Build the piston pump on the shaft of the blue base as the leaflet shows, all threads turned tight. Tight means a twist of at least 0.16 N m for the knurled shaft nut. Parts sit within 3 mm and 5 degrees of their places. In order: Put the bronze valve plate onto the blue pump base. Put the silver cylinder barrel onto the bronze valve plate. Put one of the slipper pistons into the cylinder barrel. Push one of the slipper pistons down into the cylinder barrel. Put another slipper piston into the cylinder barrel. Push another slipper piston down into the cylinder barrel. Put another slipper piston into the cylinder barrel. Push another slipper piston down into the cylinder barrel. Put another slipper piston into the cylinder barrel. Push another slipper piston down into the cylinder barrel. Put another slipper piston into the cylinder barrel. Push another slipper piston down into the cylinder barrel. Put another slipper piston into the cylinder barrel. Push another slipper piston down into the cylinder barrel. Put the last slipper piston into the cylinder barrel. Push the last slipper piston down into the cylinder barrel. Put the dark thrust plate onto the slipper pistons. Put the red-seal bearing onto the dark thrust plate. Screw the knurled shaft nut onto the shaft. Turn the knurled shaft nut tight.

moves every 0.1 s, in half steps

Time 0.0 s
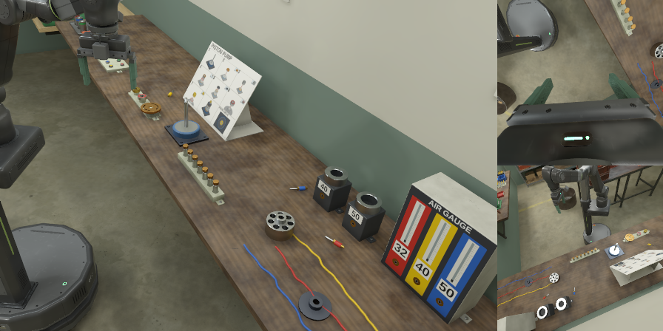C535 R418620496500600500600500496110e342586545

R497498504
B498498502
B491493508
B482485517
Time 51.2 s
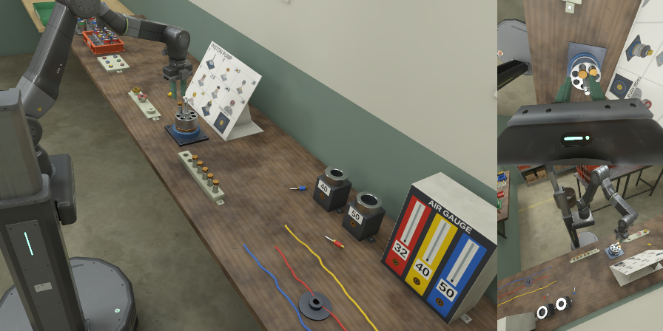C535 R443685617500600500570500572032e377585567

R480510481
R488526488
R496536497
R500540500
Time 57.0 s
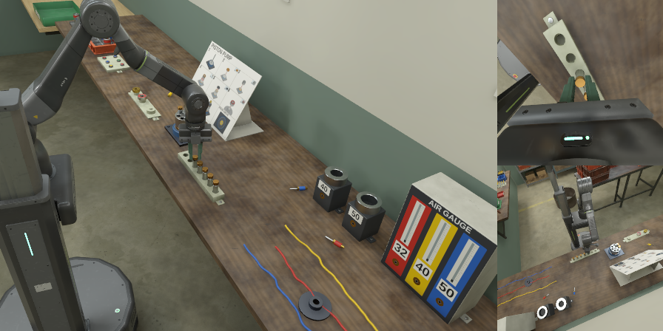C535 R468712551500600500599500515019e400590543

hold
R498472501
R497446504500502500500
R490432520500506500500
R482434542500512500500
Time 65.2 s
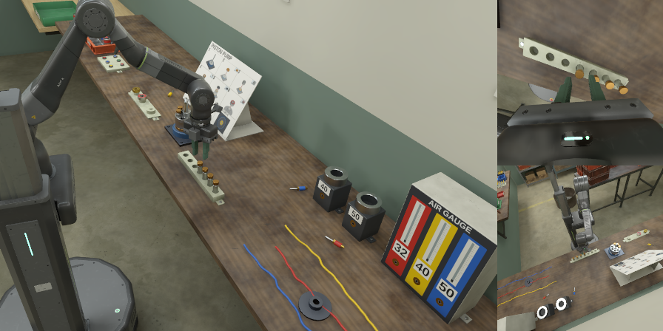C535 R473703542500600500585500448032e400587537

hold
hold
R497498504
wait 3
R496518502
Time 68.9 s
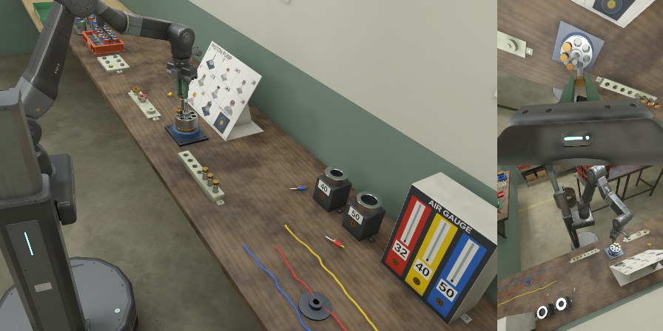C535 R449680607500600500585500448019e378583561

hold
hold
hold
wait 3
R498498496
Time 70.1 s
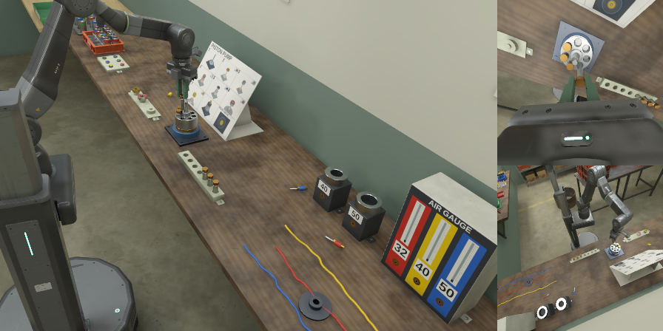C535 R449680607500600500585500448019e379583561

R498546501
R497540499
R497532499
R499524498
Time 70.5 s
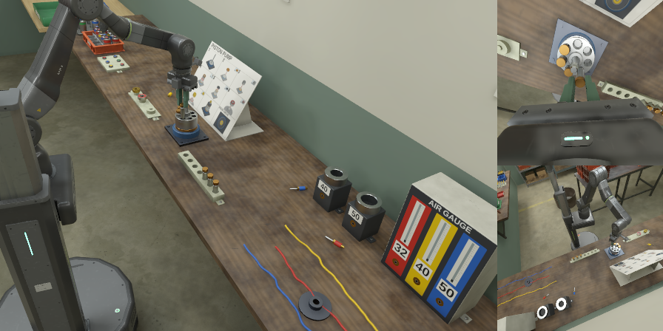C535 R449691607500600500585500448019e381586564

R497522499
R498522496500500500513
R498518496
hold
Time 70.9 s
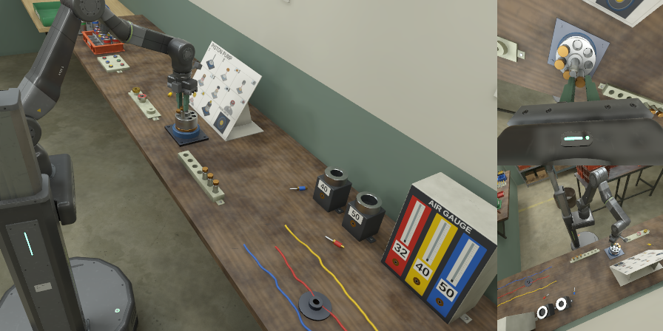C535 R449694607500600501585500448019e382587565

hold
R497504499
hold
R497492499
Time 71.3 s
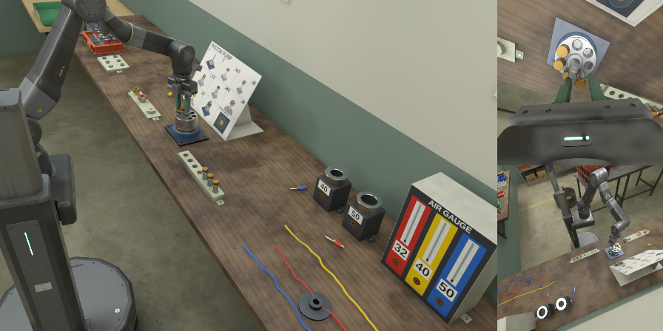C535 R449695607500600500585500448032e383587565

R500468500
R500444500
R505446493
R514468487
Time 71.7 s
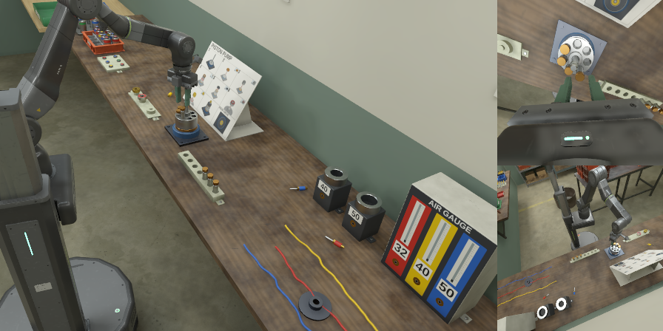C535 R450686607500600500585500448032e380584563

R521494483
R520512482
R510526489
R499536498
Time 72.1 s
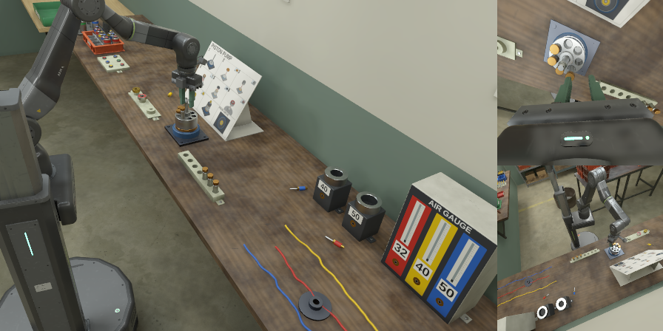C535 R454688604500600500585500448032e383586562

R496538502
R496536500
R496538497
R497540499
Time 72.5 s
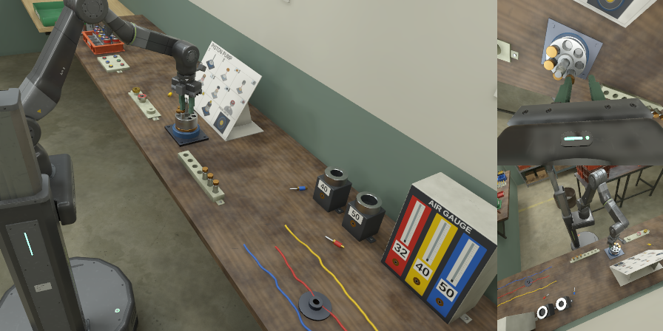C535 R454695604500600501585501448032e385588564

R497538499
R496532497
R496528497
hold
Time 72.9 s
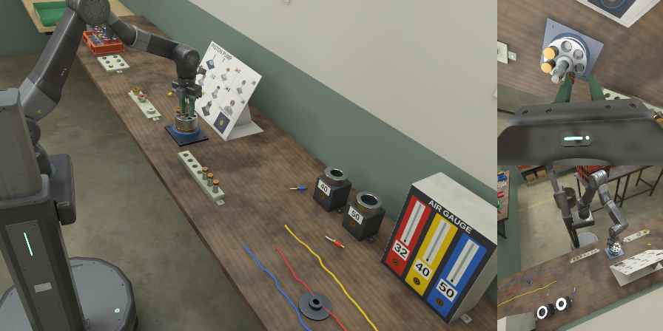C535 R454697604500600502585501448032e386589565

hold
R496502497
R497476495
R503454483496496497500
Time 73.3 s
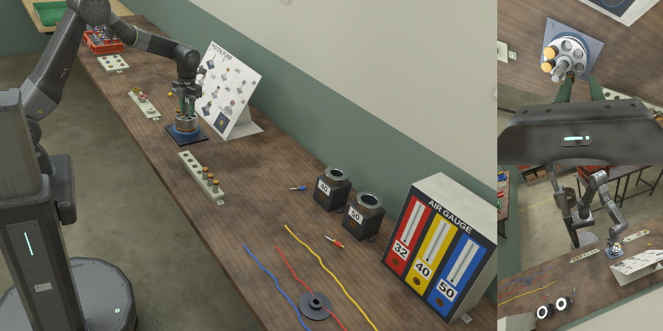C535 R454696604499600501585501448032e386588564

R508442465498490496500
R518458436499484498500
R527476412500480500500
R532492400500478500500
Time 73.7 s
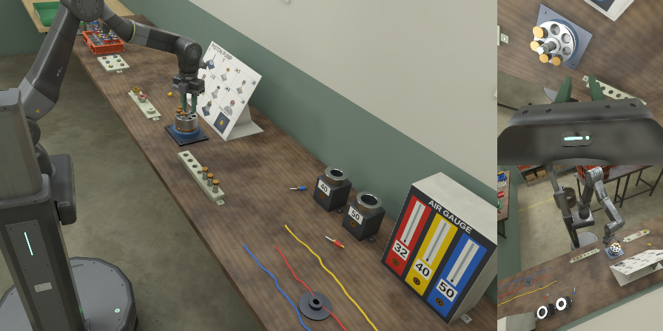C535 R458687592500600500590500457032e385584556

R531500399500476500500
R531506399500476500500
R532510400500476500500
R530516401499480498500
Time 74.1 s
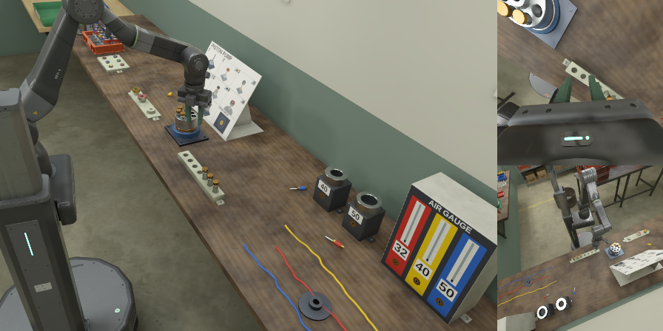C535 R465689570500600501597501474032e389583547

R530520401497482499500
R529526404498484501500
R530534406500486500500
R528540411499490498500
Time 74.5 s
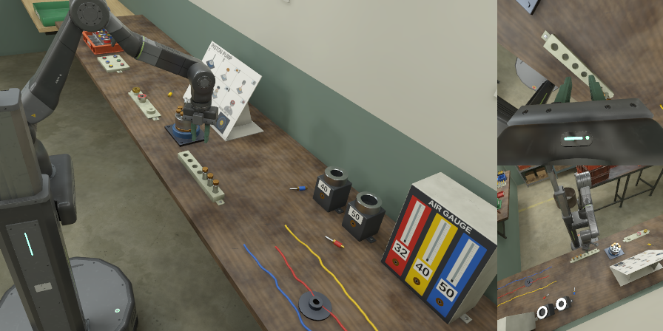C535 R473694549499600500599501486032e396585539

R525542417499494498500
R518538436
R512528455
R505514478
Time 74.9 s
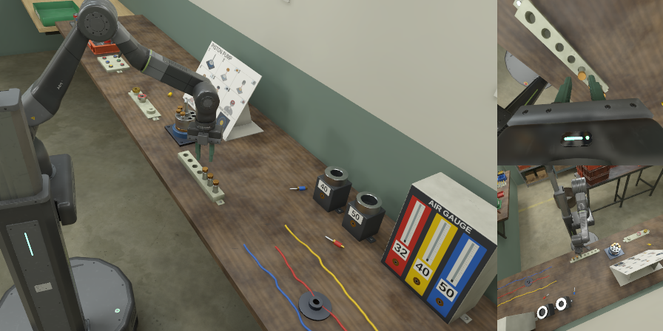C535 R478703535500600500599500489032e402589534

hold
R498500501
hold
hold
hold
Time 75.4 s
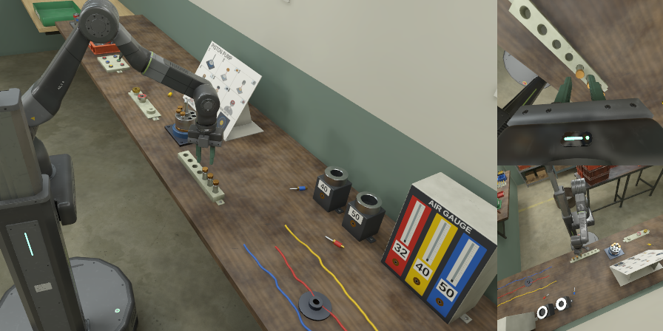C535 R478703534500600500599500489032e403589534

hold
hold
R497498504
hold
R497498504
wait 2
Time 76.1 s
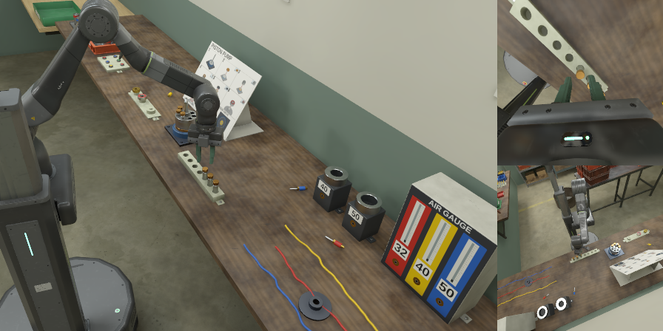C535 R478703534500600500599500489032e403589534

R497518499
R497536499
R498540501
R498532501
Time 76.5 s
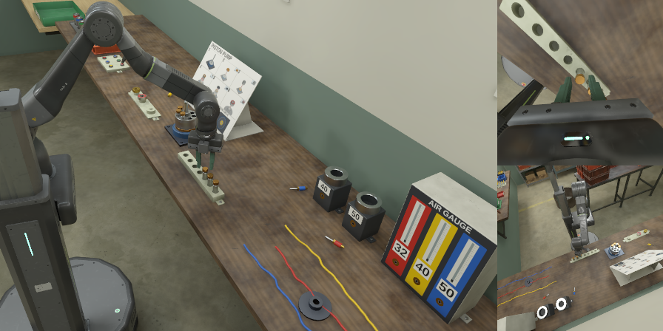C535 R478710534500600500599500489032e406592534

R496520500
hold
R498498501
R498498501500500500468
hold
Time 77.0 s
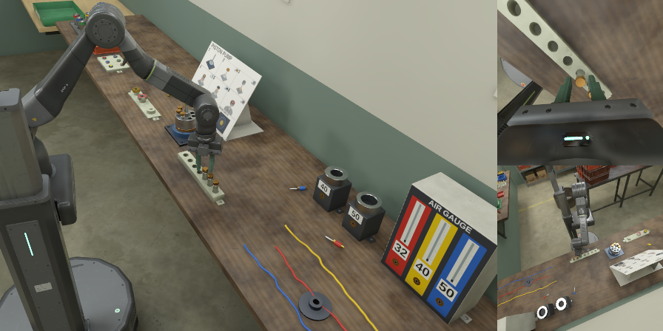C535 R478712534500600500599500489032e407593535

R498498501
hold
hold
hold
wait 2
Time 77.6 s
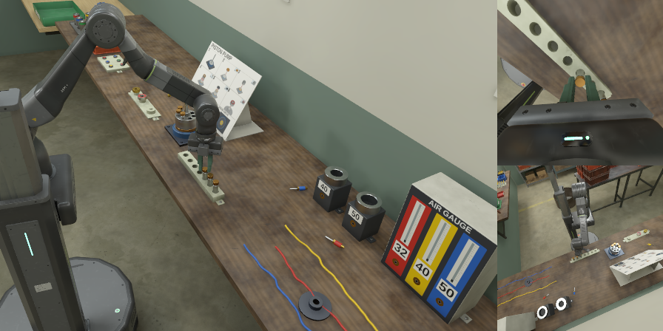C535 R478712534500600500599500489019e407593535

R498474501
R497446504
R491432522
R485436543
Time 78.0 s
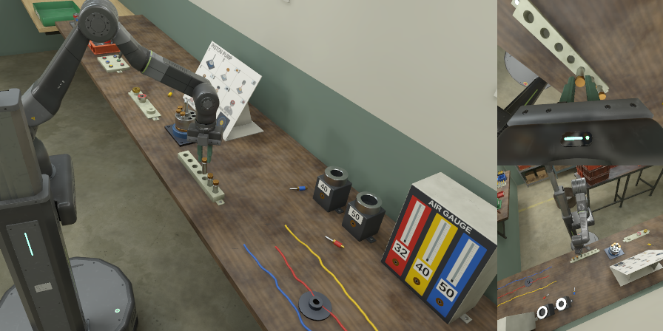C535 R477701537500600500599500489019e402589534

R480444569
R475454587
R469462597
R470468599
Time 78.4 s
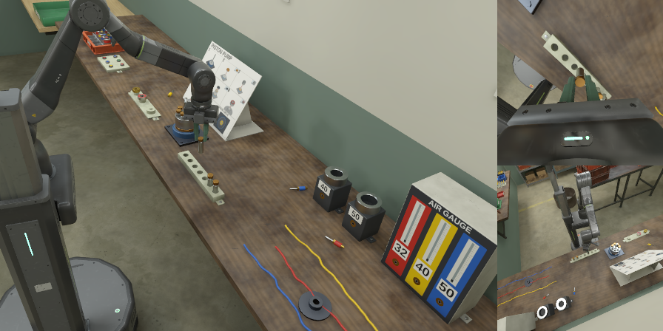C535 R471692555500600500599500489019e394585541

R470472599
R470474601
R469474601
R469476601
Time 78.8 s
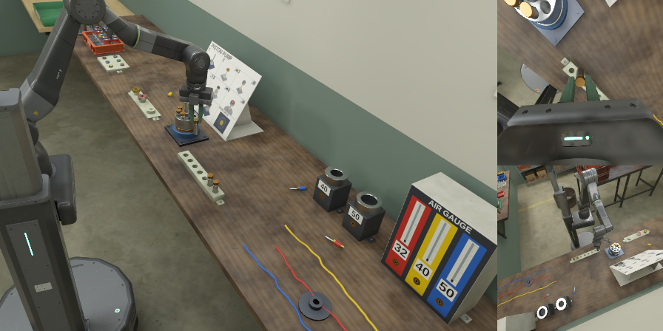C535 R465687577500600500599500489019e389583549

R470476599
R470476599
R471476598
R471476593
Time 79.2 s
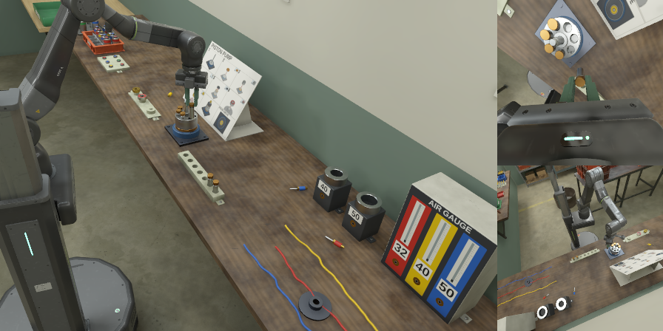C535 R459682598500600500599500489019e384584558

R475480574
R482486551
R491492527
hold
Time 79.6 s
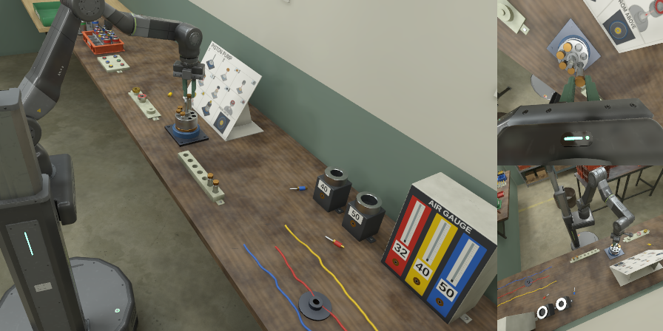C535 R456680608500600500599500489019e382586563

hold
hold
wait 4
R498498496
R500498496
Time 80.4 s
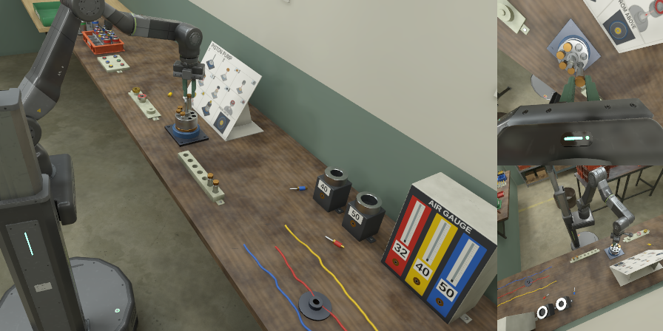C535 R456680608500600500599500489019e382586563

hold
hold
hold
R498518501
R498538501
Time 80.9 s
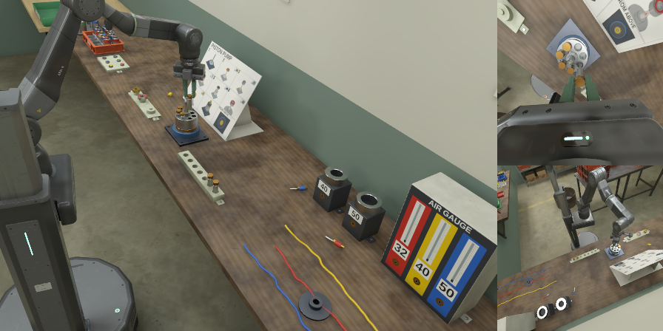C535 R456681608500600500599500489019e383586563

R498546501
R497540499
R497532499
R499524498
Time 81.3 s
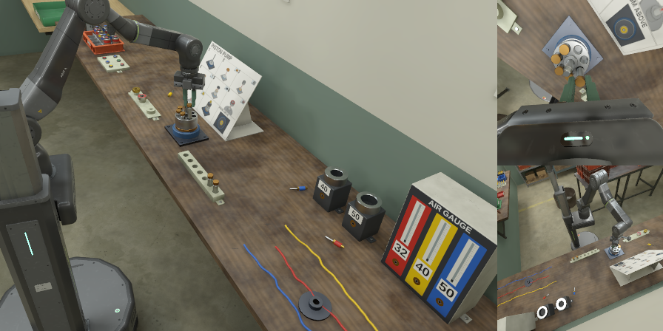C535 R456690608500600500599500489019e385589565

R499522498
R499522498500500500513
R499518498
hold
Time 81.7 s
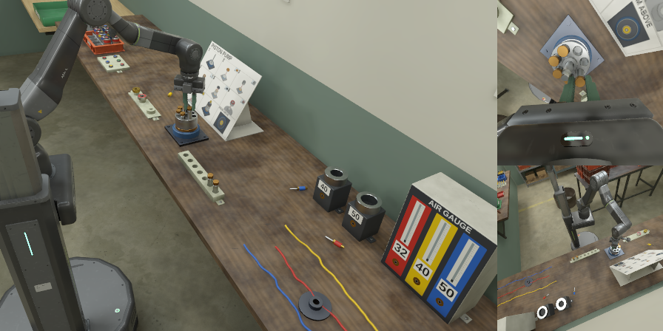C535 R456694608500600500599500489030e387590566

hold
R497492499
R497466499
R499444498
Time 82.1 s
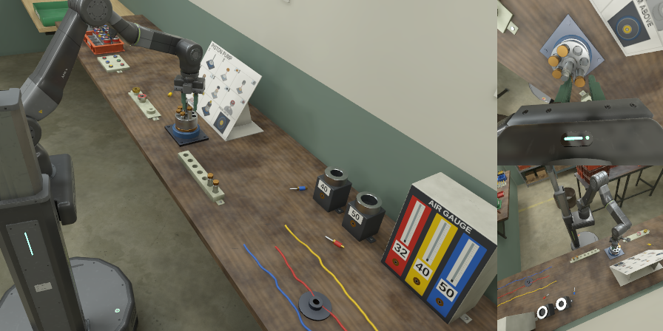C535 R456692608500600500599500489032e386589566

R507448497
R518468496
R524494495
R524512495
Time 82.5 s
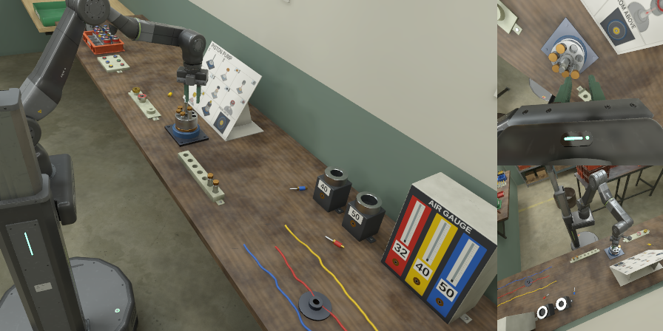C535 R459685608500600500599500489032e386589564

R512526497
R499536498
R496538500
R497536499
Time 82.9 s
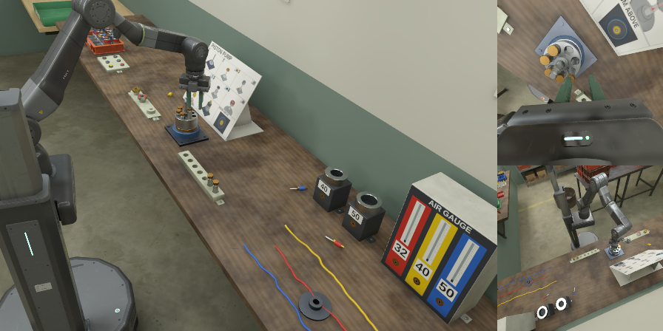C535 R461692607500600500599500489032e389592566

R497536499
R497540499
R497536499
R499530498
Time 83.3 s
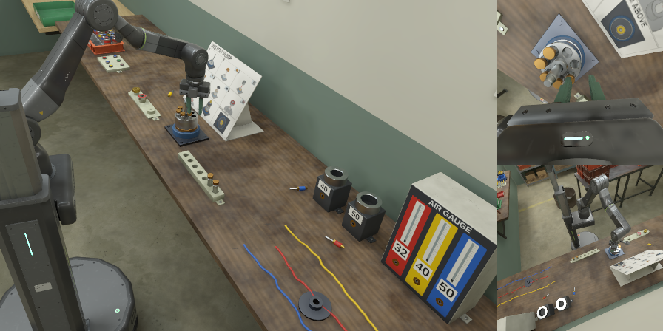C535 R461697607499600500599501489032e391593567

R499528498
hold
hold
R497502499
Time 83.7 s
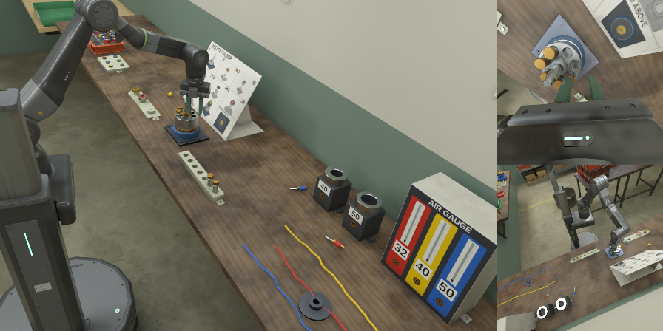C535 R461697607499600501599502489033e391594568

R498476496
R503454483498506496500
R505444464500514496500
R512458437501522497500
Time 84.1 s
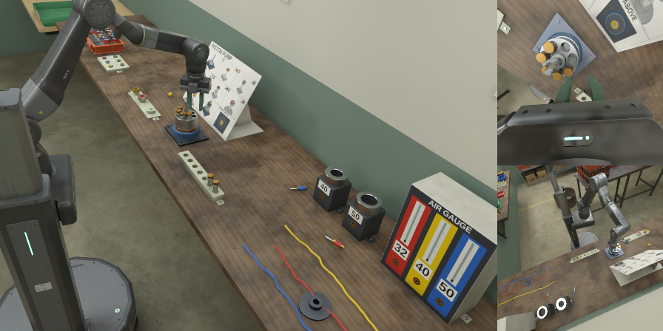C535 R462690604500600500599500484032e389590564

R520474413500530500500
R524488402500536500500
R524496402500536500500
R523502400500536500500
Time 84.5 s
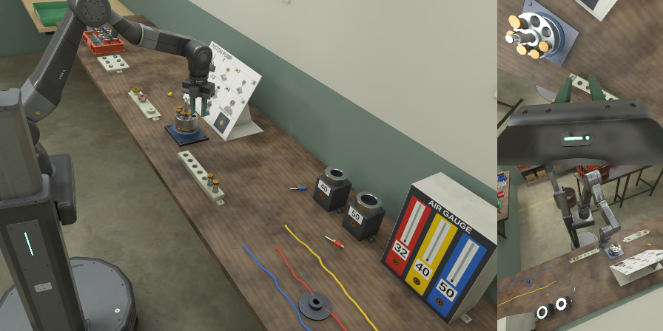C535 R466687587500600500593500464032e390586554

R523504400500536500500
R522508398498536501500
R524512398497534499500
R525518399499532498500
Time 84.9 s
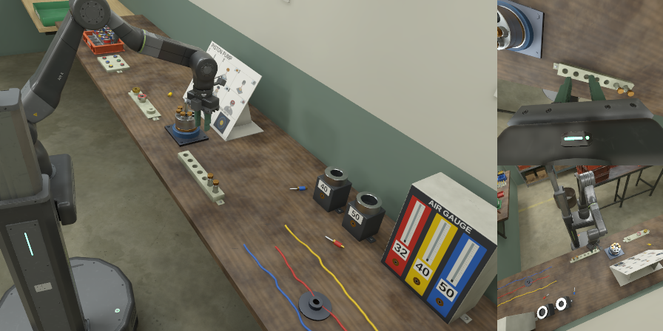C535 R473689562500600500578500438032e394585545

R523520400500530500500
R523524400500526500500
R522530403499520498500
R520538408499514498500
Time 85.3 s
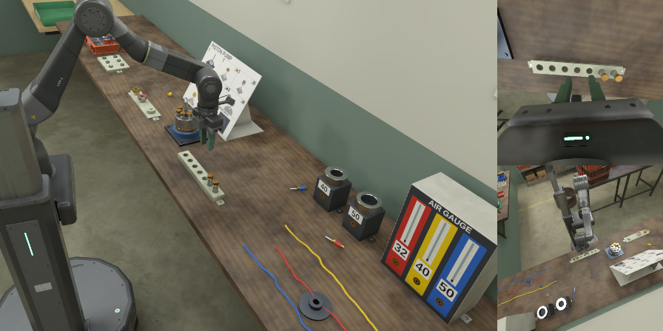C535 R479694541500600500565500424032e400587536

R519542415498510501500
R515536435498506501500
R510528455
R503514479
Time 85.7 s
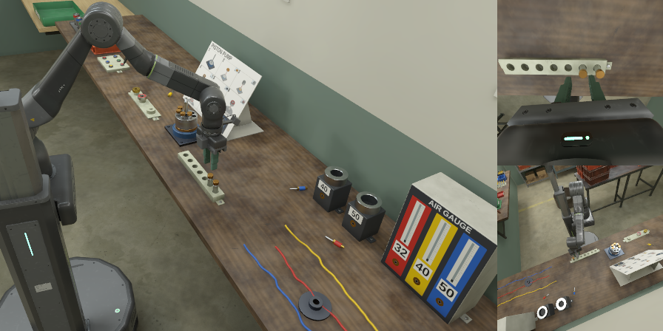C535 R483703526499600500561500421032e406592530

R499504494
hold
hold
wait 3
R497498504
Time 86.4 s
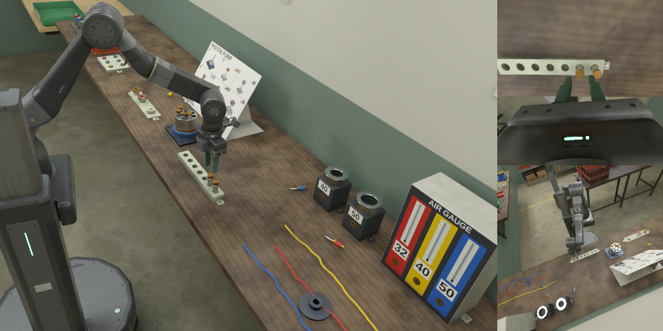C535 R483703525500600500561500421032e407592530

hold
hold
hold
R496518502
R496536502
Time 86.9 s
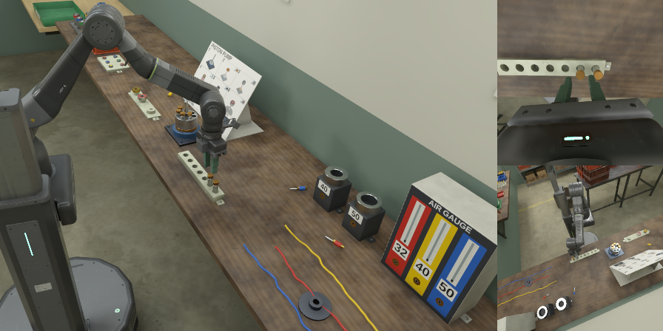C535 R483706526500600500561500421032e407592530

R499542503
R499534503
R496520502
hold
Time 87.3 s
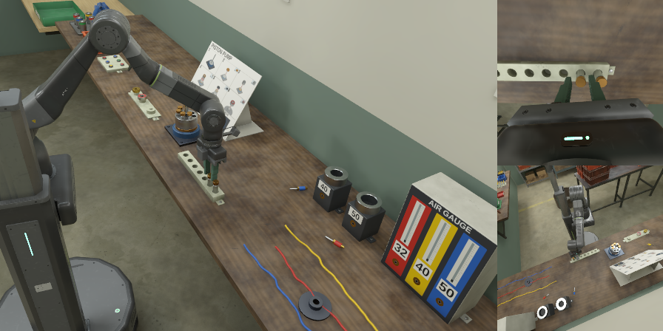C535 R483712526500600500561500421032e410596530

hold
R498498501500500500468
hold
hold
hold
